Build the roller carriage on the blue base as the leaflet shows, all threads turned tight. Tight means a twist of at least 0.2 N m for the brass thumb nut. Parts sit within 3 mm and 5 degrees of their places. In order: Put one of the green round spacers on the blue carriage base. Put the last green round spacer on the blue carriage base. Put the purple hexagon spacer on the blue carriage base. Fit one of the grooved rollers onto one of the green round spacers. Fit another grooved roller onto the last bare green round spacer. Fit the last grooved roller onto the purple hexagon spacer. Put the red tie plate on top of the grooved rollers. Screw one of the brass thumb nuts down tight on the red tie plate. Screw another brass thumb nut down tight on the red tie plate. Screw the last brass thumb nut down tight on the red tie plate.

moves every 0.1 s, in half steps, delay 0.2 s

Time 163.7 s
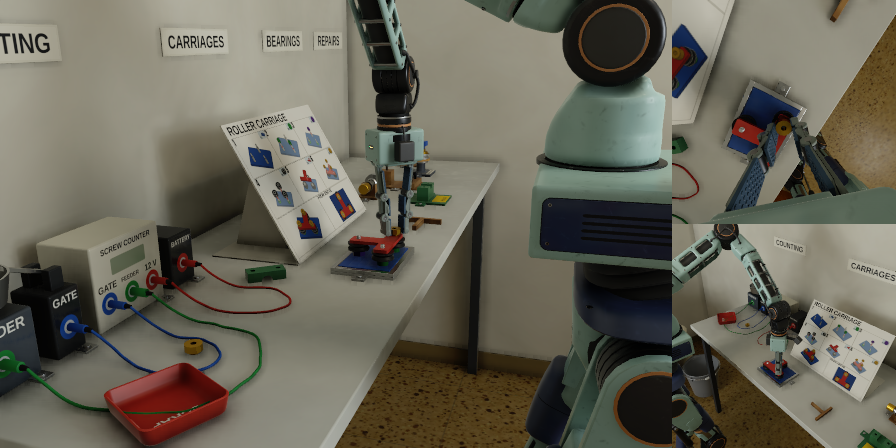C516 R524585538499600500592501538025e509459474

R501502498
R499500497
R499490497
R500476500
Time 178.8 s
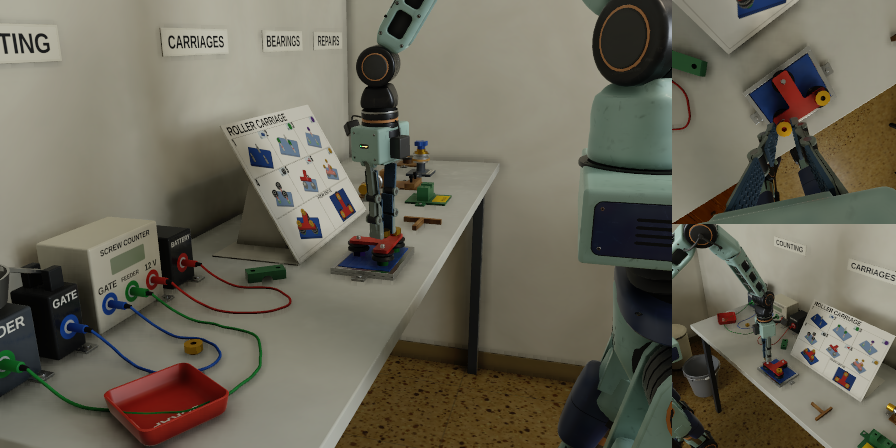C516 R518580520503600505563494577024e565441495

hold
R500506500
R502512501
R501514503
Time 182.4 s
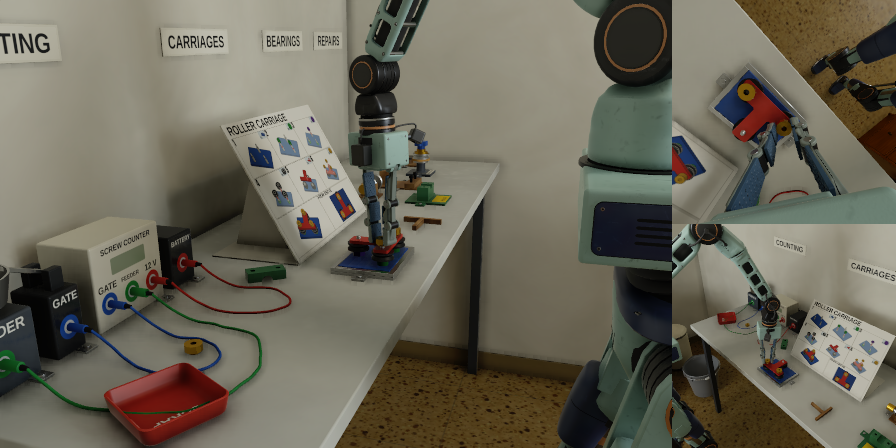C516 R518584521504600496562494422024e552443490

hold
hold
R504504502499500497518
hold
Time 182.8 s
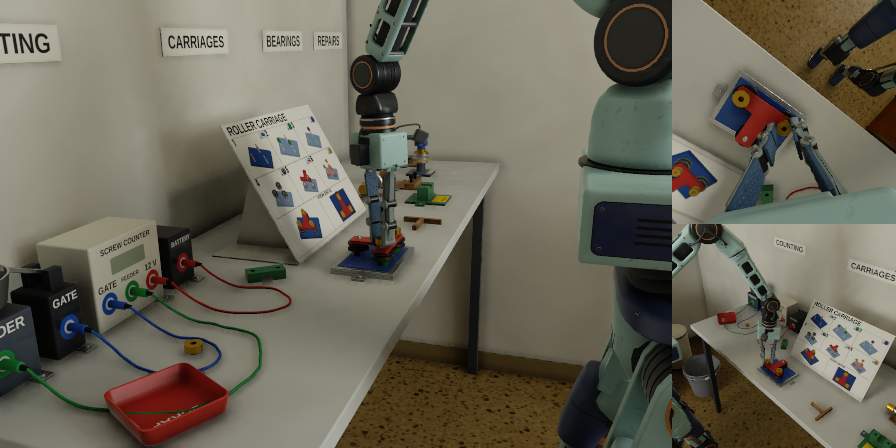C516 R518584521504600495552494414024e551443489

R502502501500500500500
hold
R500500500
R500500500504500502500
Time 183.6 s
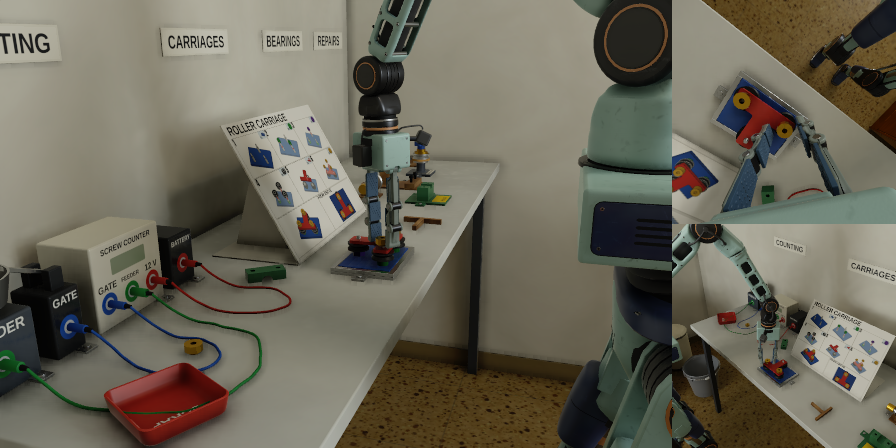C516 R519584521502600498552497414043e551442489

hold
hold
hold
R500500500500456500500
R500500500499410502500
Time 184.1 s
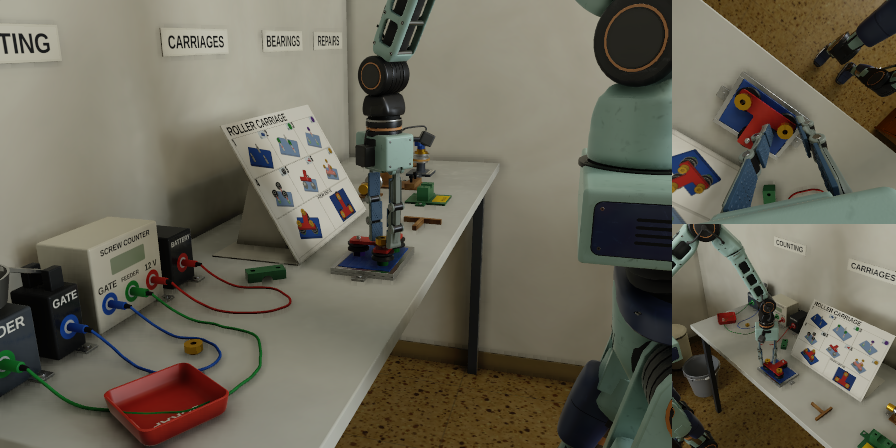C516 R519584521500600500552500414043e552441488

R500500500499390502500
R500500500500392500500
R498500499500390500500e528506522
R498500499499392502500
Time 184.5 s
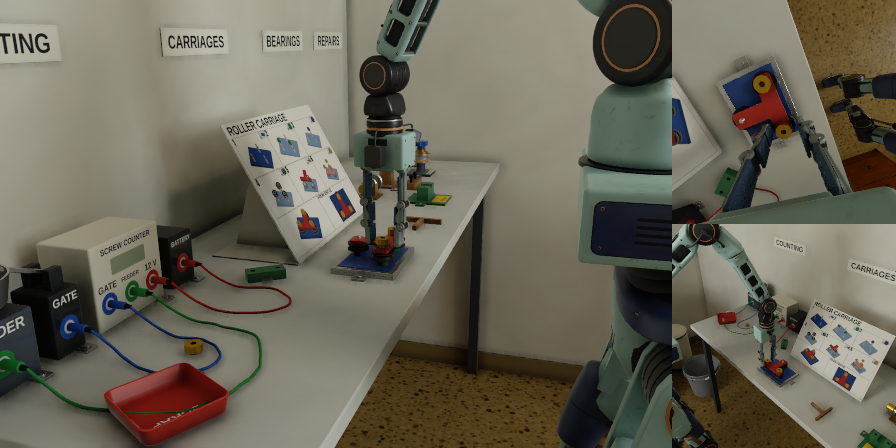C516 R519584521500600500593500462043e557441492

R501500498499392502500
R500500500502392501500
R498500499502390501500
R499500497499398502470e543520533
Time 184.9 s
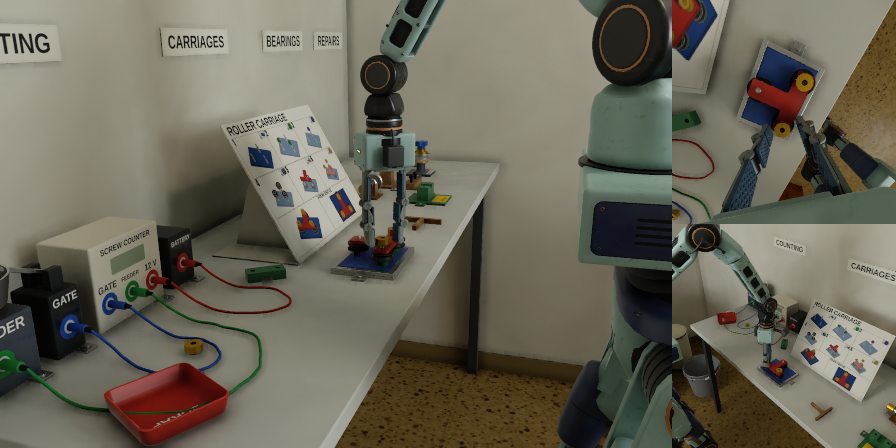C516 R519584521500600500591500542043e564443497

R500500500499434502500e540520529
R499500502500472500500
R498500499500492500500
Re507502505
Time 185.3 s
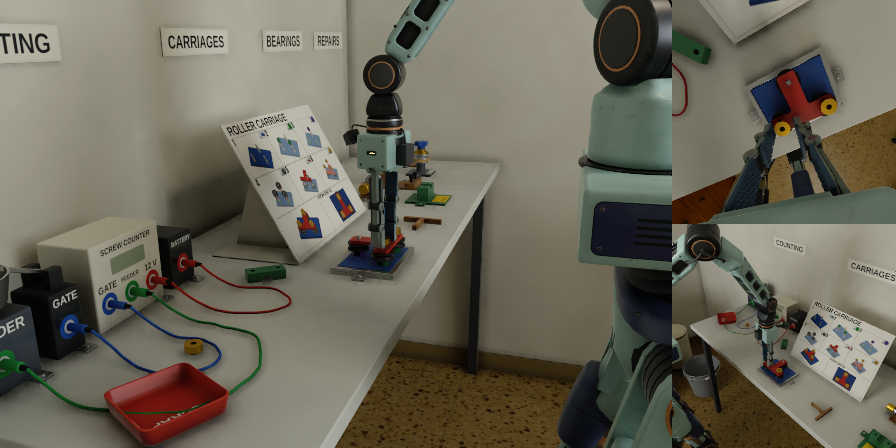C516 R519584521500600500550500587028e572447503

hold
hold
hold
hold
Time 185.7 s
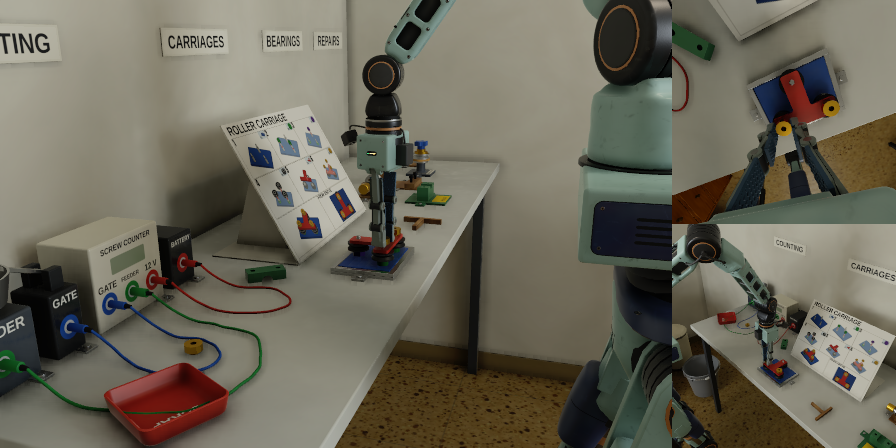C516 R519584521500600500548500588024e573447505

R501500503500516500500
R501500503500536500500
R501500503500568500500
R501500503500596500500
R501500503499608497500
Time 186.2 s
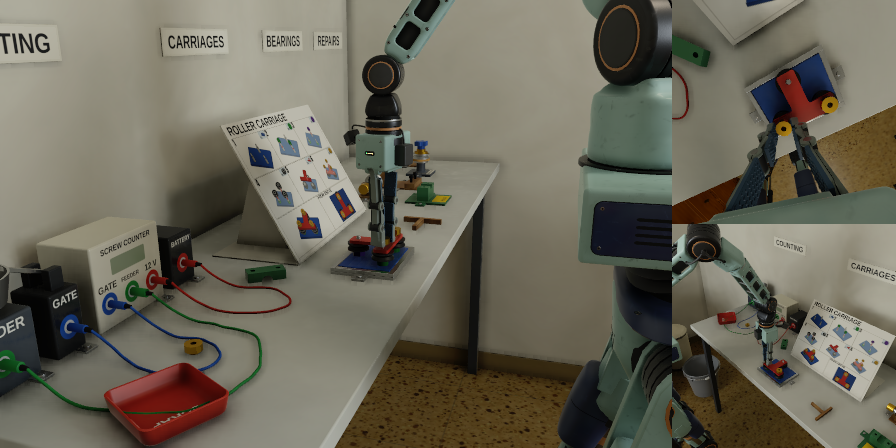C516 R519584521500600500558500581024e572447504

R501500503499610497500
R503500503501612498500
R503500503501612498500
R503500503501612498500
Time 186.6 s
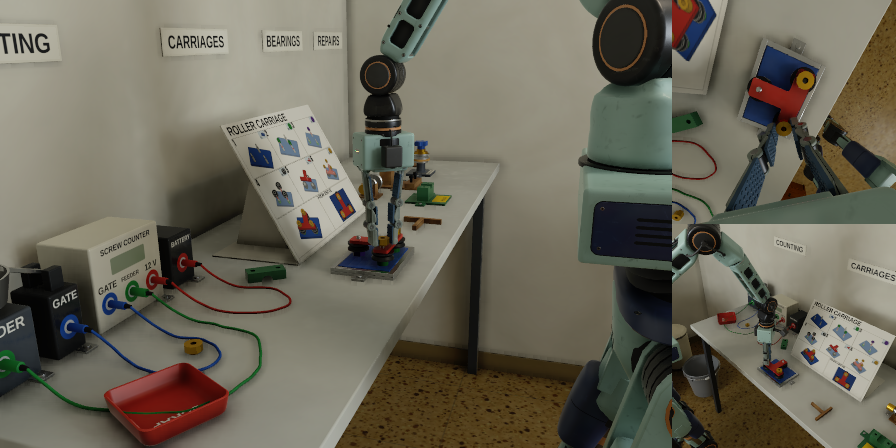C516 R519584521500600499598500520024e565444499

R503502503501610498500
R505502504501612498500
R505502504499612497500
R505502504499610497500
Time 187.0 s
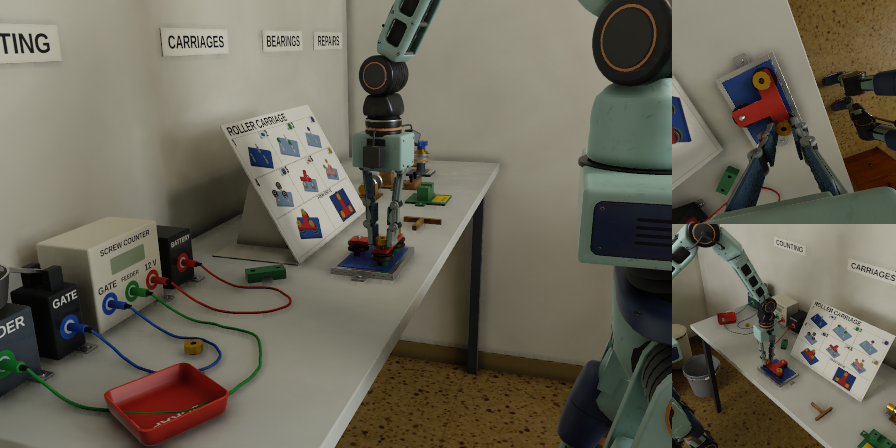C516 R518584521499600500582501443024e559442493

R505502504499610497500
R505502504502612496500
R507502505502610496500
R507502503501612498500
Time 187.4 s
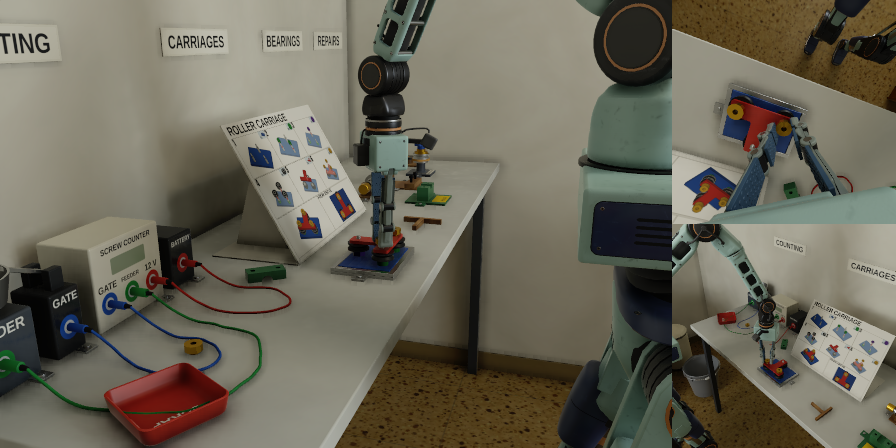C516 R518584521499600500515500401024e552441488

R507502503501612498500
R507502503501612498500
R507502503501610498500
R507502503501612498500
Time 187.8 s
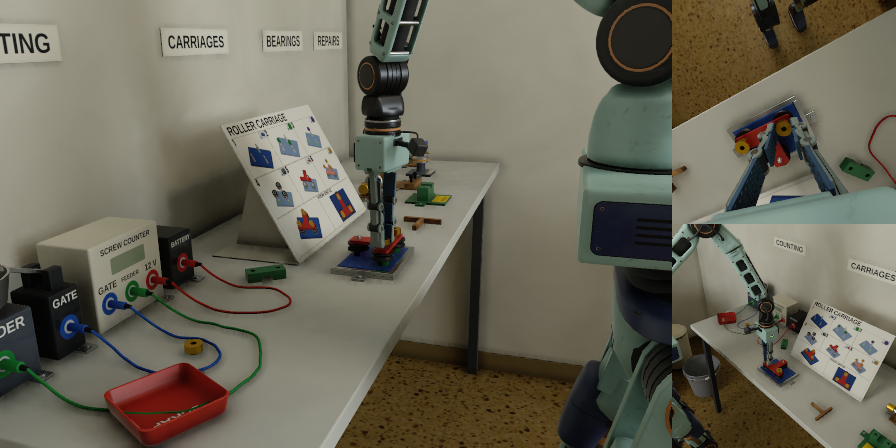C516 R518584520499600500438500421024e545441482

R507502503501612498500
R507502503501612498500
R507502503501612498500
R507500503501610498500
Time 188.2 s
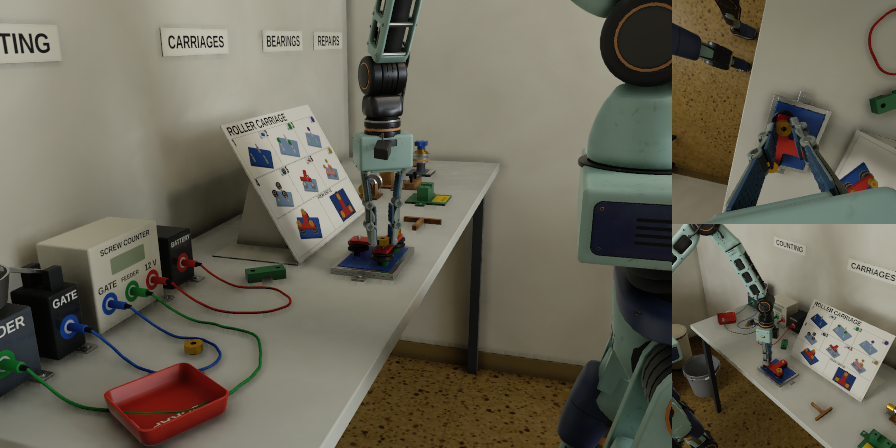C516 R518584520499600500400499490024e538442476

R507500503501610498500
R507500503503610499500
R507500503503612499500
R507500503501612498500
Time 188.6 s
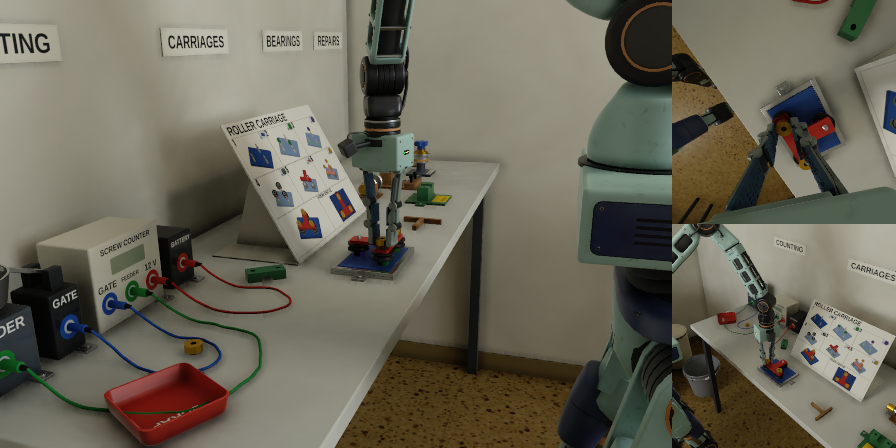C516 R518585520499600499424500565024e532445470

R507500505502612496500
R505500504503612497500
R507500505503604499500
R507500505503566499500
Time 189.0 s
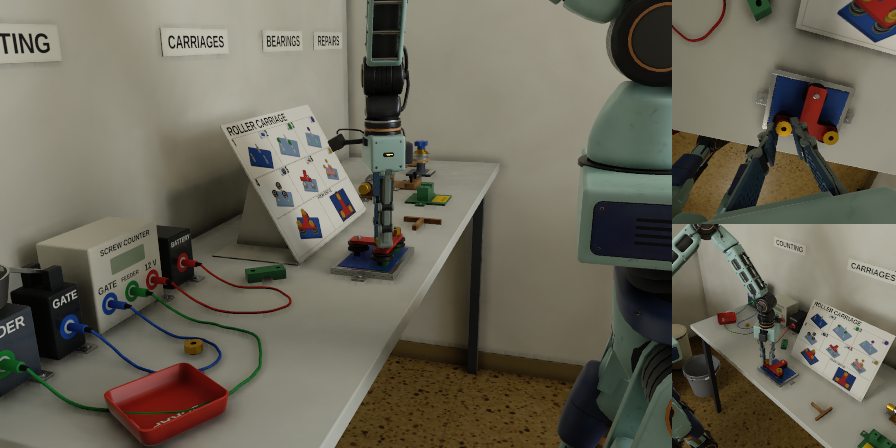C516 R517585520499600499496501600024e525449464

R507500505503524497500
hold
hold
R507500505503498499519
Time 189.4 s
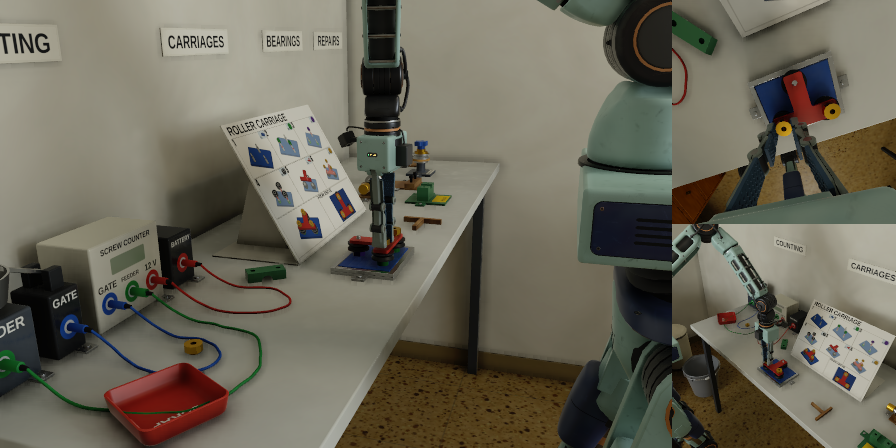C516 R517585520499600499543501590024e522452460

R507500505503494499500
R507500505501490498500
R501500503501478498500
R497500501501446498500
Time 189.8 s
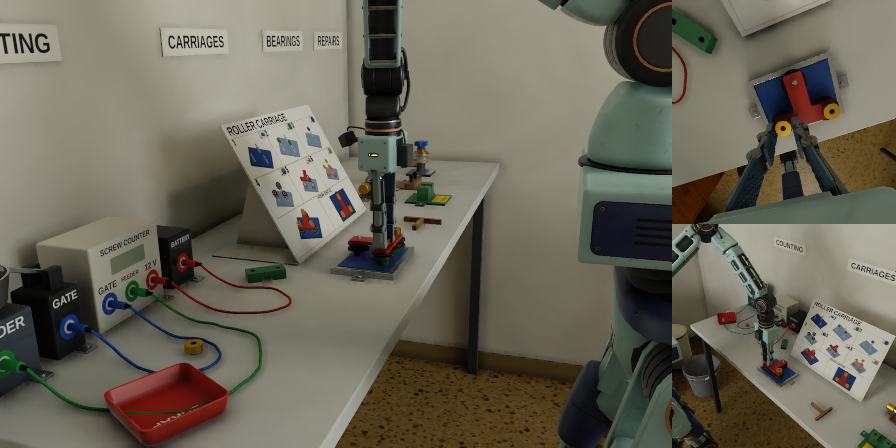C516 R518585520499600500541501591031e522452460

R498500499500412500500
R499498502500396500500
R500498500498394499500
R500500500498396499500
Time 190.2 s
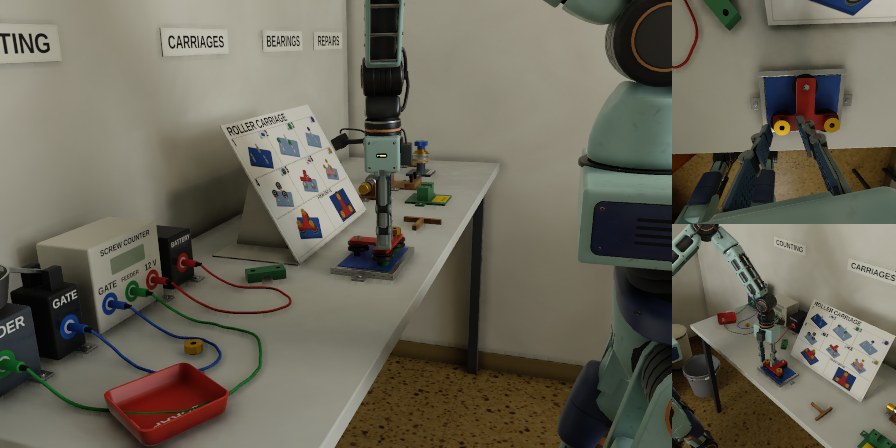C516 R518585520500600500502500600044e525450463

R499500502498394499500
R500500500498392499500
R500500500500394500500
R500500500499394502500
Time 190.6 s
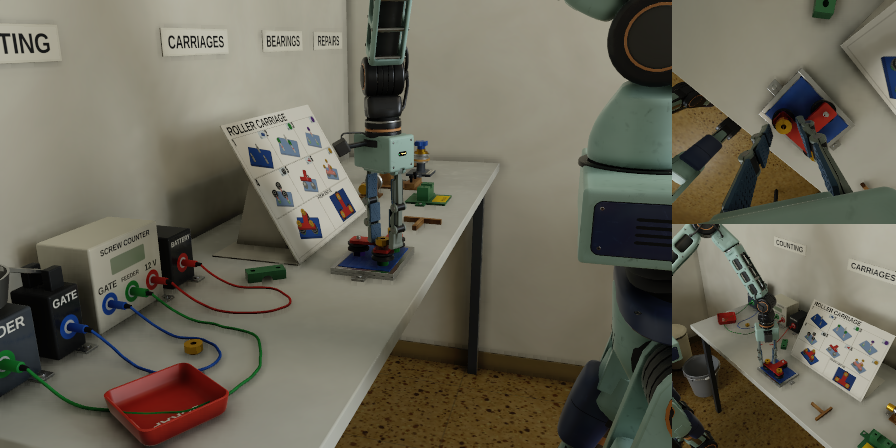C516 R518585521500600500430500571043e531446469

R500500500497396501500e527492524
R500500500498394499500
R498500499498392499500
R500500500500394500500
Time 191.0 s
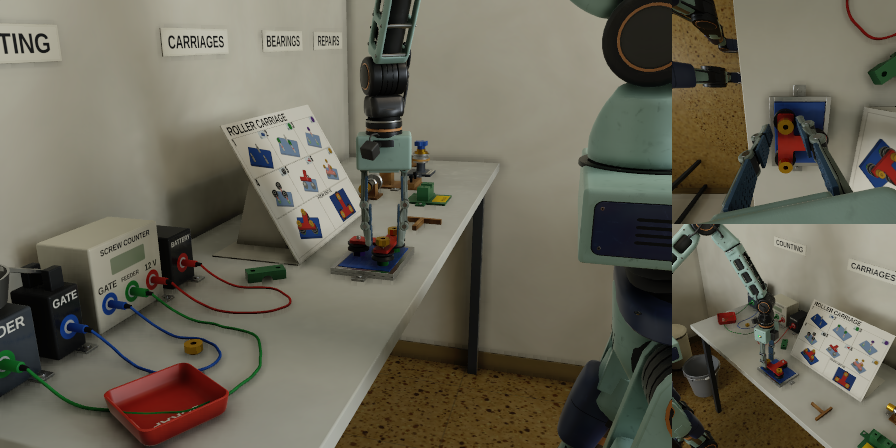C516 R519585521500600500400500500043e537443475

R500500500500394500500
R498500499500394500500
R498500499498394499500
R500500500498394499500
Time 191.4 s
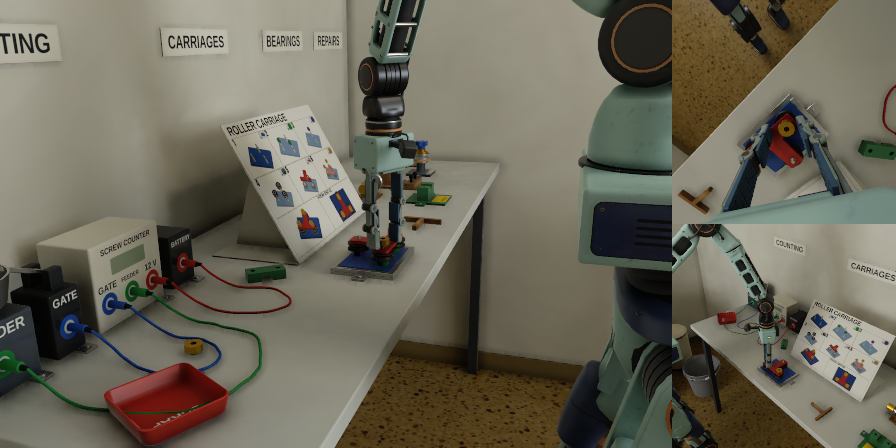C516 R519585521500600500431500427043e543441481

R500500500499394502500
R500500500499396502500
R500500500500396500500
R500500500500394500500
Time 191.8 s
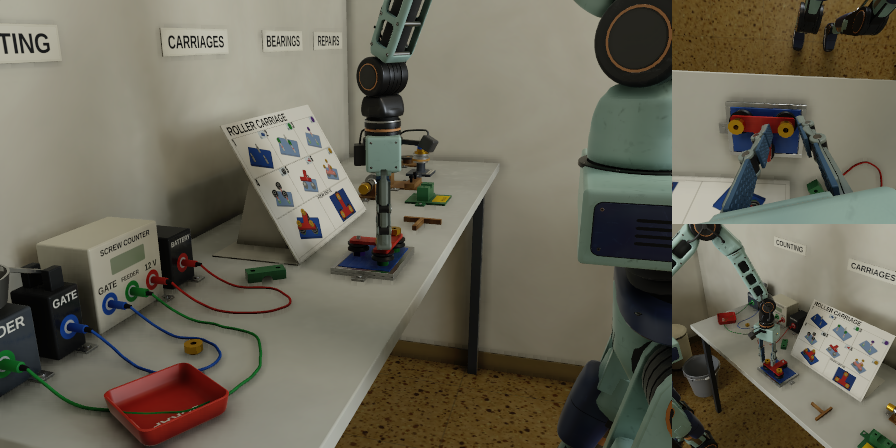C516 R519585521500600500505500400043e550441487

R501500498500392500500
R501500498499396502500
R498500499499396502500
R500500500500394500500
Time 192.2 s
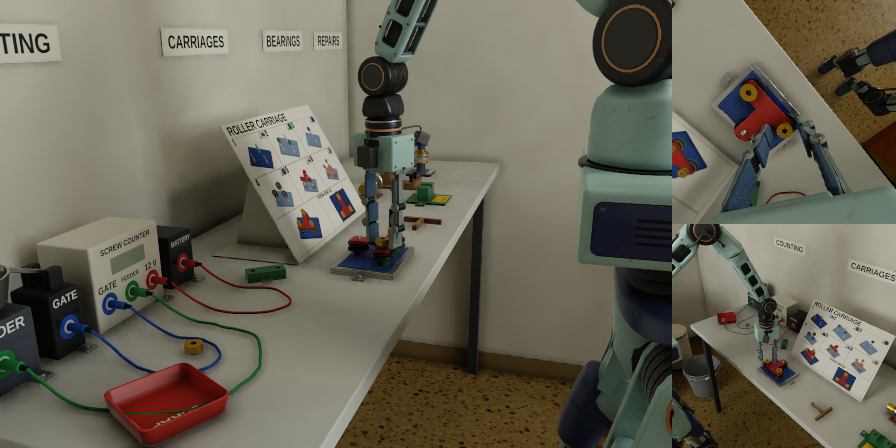C516 R519585521500600500575500434043e557442492

R500500500500394500500
R500500500499394502500
R500500500499400502470
R500500500500436500500
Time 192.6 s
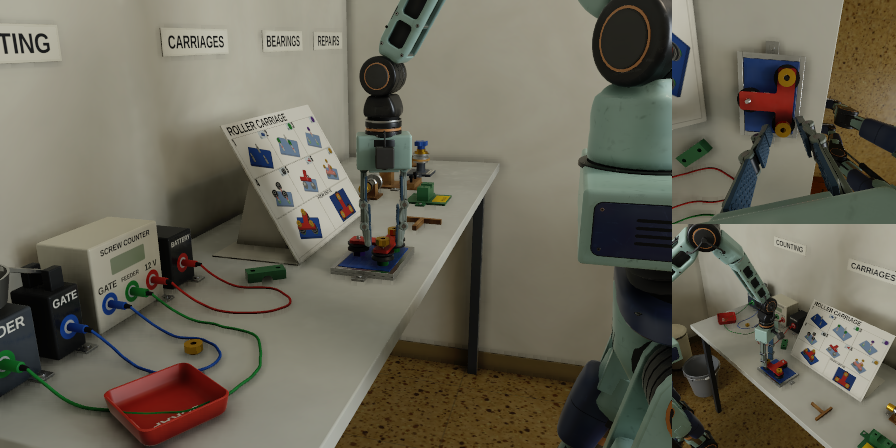C516 R519585521500600500600500508043e564444498

R500500500500472500500
R498502499500492500500
hold
hold
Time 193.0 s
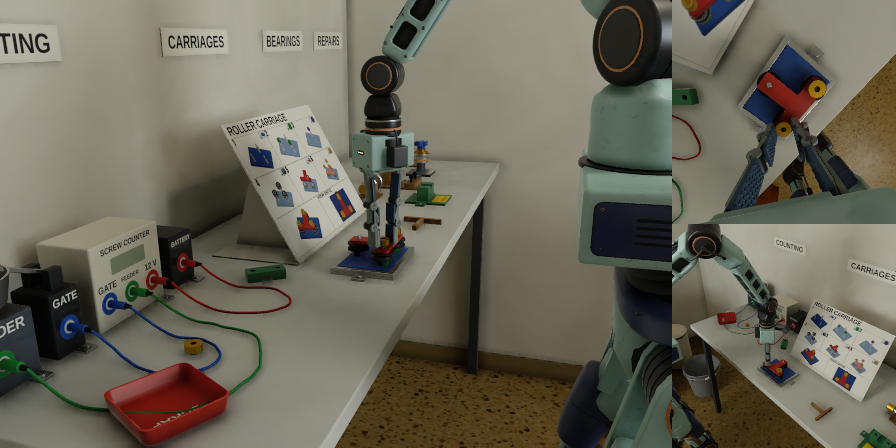C516 R519585521500600500583500555025e569446502

R504500502500518500500
R504502502500538500500
R504502502500566500500
R504502502501594498500
